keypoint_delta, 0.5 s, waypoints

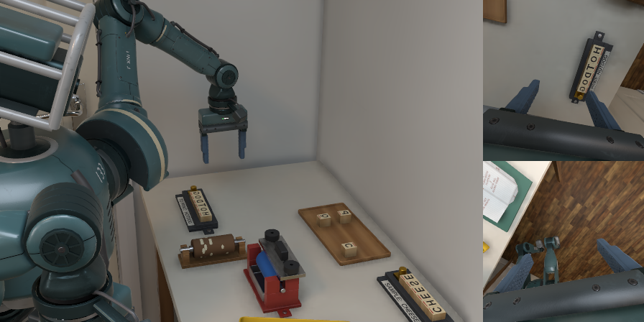R -149 499 493, 0 100 0, -43 0 -90, 110. L -45 685 1507, 1 100 0, -96 1 -29, 80. Base. Camera 830, 0 42 91, 100 0 0

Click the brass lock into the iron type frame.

done
